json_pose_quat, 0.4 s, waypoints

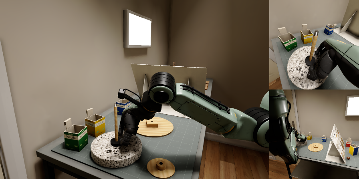R 551 470 49, 13 38 -91, 85 -52 -9, 32, tips 22 21 131, 21 93 133, 8 53 89, -14 49 79. Base. Camera 123 780 375, 73 -64 -26, -66 -75 0
{"arm": {"position": [0.551, 0.470, 0.049], "rotation": [0.139, -0.859, -0.468, -0.154], "gripper": 0.032, "thumb": [0.022, 0.021, 0.131], "index": [0.021, 0.093, 0.133], "middle": [0.008, 0.053, 0.089], "ring": [-0.014, 0.049, 0.079]}, "base": [0.000, 0.000, 0.000]}

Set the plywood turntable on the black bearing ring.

{"arm": {"position": [0.555, 0.413, 0.059], "rotation": [0.145, -0.860, -0.447, -0.199], "index": [0.021, 0.091, 0.133]}}
